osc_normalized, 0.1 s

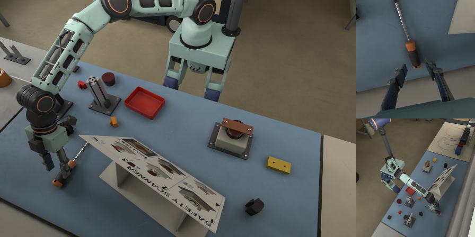R 758 -240 869, 38 0 -93, 0 100 0, 56. Base. Camera 828 237 1573, -49 -20 -84, -37 93 0

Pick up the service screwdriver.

[0.000, 0.001, -0.076, 0.012, -0.004, -0.014, 0.18, 0.000, 0.000, 0.000]
